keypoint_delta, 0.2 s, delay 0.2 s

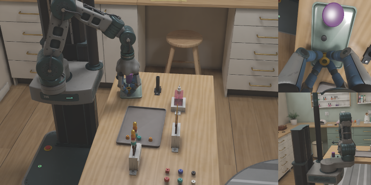R -63 958 1512, 0 100 0, 79 0 -61, 20, tips 0 -20 157, 19 0 157, 0 19 158, -20 0 157. Base. Camera 1791, -1 54 84, 100 2 0

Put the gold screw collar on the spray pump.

R521453487519501488501499514t500510495i486500493m500483492r515500493 B500500500
